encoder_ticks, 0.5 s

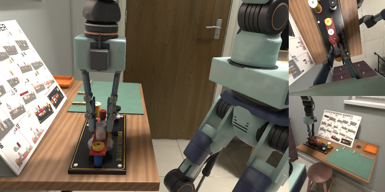R joints -2 37 3 100 -3 44 -60, 535 36 893, 0 0 -100, -91 40 0, 24. Torso joints 361. Base. Camera 689 492 1137, -46 -81 -35, -88 47 7
2026,2465,2081,3187,2018,2544,1365,24,361,0,0,2048

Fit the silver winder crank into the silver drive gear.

2026,2466,2082,3187,2018,2542,1365,39,361,0,0,2048
